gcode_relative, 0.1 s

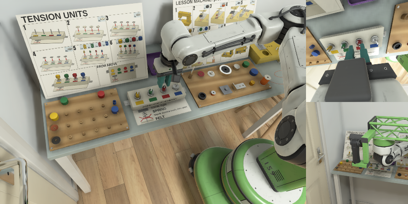R 459 -401 78, 0 0 -100, -100 -4 0, 21. Base. Camera 722 42 704, -26 -49 -83, -95 30 12

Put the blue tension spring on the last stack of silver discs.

G91 G1 X19.4 Y0.2 Z0.4
